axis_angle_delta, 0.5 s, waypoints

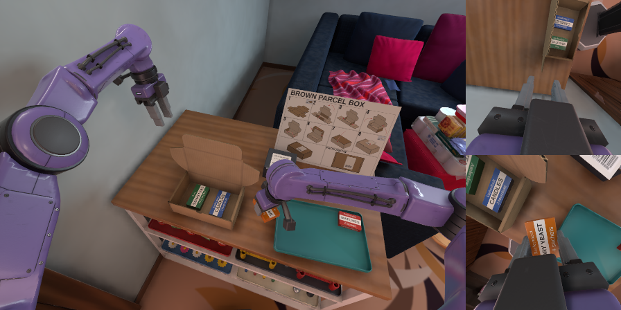R 444 -125 923, 18 7 -98, 37 -93 0, 53. L 662 191 1118, -9 -13 -99, -93 36 4, 38. Base. Head -2 48. Camera 129 -4 1529, 67 -3 -75, -4 -100 0

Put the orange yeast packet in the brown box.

right position: 7.8 17.4 0.0; rotation: 0.00 -0.01 -1.00 40.3; gripper: 3.9
left position: 0.0 0.0 0.0; rotation: -0.94 0.35 0.05 0.1
base: 0.0 0.0 0.0
head: -0.1 0.0
